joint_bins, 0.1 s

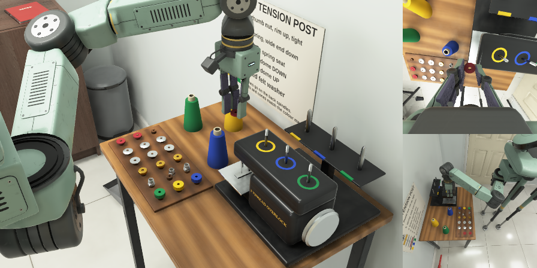R joints -71 110 75 101 67 100 138, 676 129 210, 0 0 -100, 12 -99 0, 23. Torso joints 579. Base. Camera 220 -506 715, 40 70 -59, 85 -52 -3

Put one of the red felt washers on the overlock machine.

137 130 128 125 127 129 126 35 128 128 128 128
